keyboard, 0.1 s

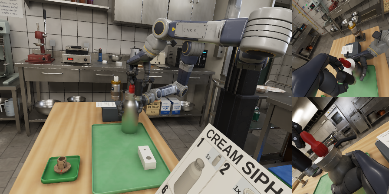R -40 309 758, 1 18 -98, -100 -2 -1, 62, tips 16 11 124, 21 92 126, 5 84 124, -13 88 121, -27 96 107. L -14 173 733, 0 100 -1, 77 -1 -64, 38, tips 15 -21 125, 24 -73 126, 6 -74 125, -10 -41 64, -21 -39 58. Base. Camera 1266, 3 30 95, 100 -9 0

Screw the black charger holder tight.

R> x15 L> w1 q9 x1 little -1 0 1
